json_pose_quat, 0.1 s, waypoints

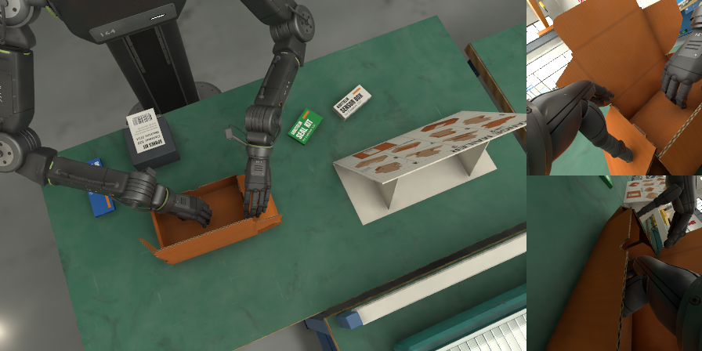R 511 -40 816, 27 -6 -96, 29 96 2, 45, tips 12 11 105, 18 71 105, 3 65 105, -10 66 102, -23 67 92. L 536 107 894, 31 -29 -91, -86 32 -40, 81, tips 6 14 100, 18 -89 104, 3 -89 105, -11 -90 102, -24 -87 86. Base. Camera 801 36 1927, -28 12 -95, 38 93 0
{"right": {"position": [0.511, -0.040, 0.816], "rotation": [0.138, 0.148, 0.979, -0.010], "gripper": 0.045, "thumb": [0.012, 0.011, 0.105], "index": [0.018, 0.071, 0.105], "middle": [0.003, 0.065, 0.105], "ring": [-0.010, 0.066, 0.102], "little": [-0.023, 0.067, 0.092]}, "left": {"position": [0.536, 0.107, 0.894], "rotation": [0.049, -0.545, 0.810, -0.211], "gripper": 0.081, "thumb": [0.006, 0.014, 0.100], "index": [0.018, -0.089, 0.104], "middle": [0.003, -0.089, 0.105], "ring": [-0.011, -0.090, 0.102], "little": [-0.024, -0.087, 0.086]}, "base": [0.000, 0.000, 0.000]}

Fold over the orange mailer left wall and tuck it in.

{"right": {"position": [0.511, -0.046, 0.798], "rotation": [0.132, 0.148, 0.980, -0.011], "gripper": 0.041, "thumb": [0.021, 0.010, 0.105], "index": [0.019, 0.061, 0.104], "middle": [0.003, 0.066, 0.105], "ring": [-0.010, 0.067, 0.102]}, "left": {"position": [0.539, 0.104, 0.889], "rotation": [0.049, -0.555, 0.800, -0.221], "gripper": 0.074, "thumb": [0.016, 0.006, 0.103], "index": [0.018, -0.088, 0.105], "middle": [0.003, -0.087, 0.105], "ring": [-0.011, -0.088, 0.102], "little": [-0.024, -0.086, 0.086]}, "base": [0.000, 0.000, -0.001]}
